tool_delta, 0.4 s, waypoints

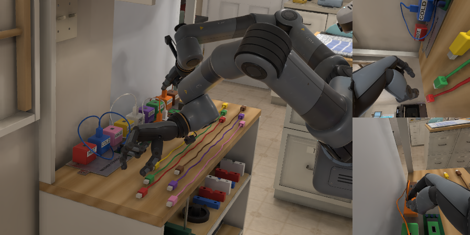R 11 521 1726, -59 76 27, 59 19 78, 0, tips 16 38 123, 24 48 122, 6 44 65, -13 42 58. L -54 548 1139, -29 64 -71, 96 24 -17, 18, tips 16 -22 123, 26 -70 124, 6 -44 75, -13 -40 66. Base. Camera 607, 3 34 94, 100 -8 0

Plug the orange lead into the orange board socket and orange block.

R488502513499497500500t501505499i500502500m500500502r500499501 L503498500500499500499t500500500i500500500m500500500r500500500 B500500500
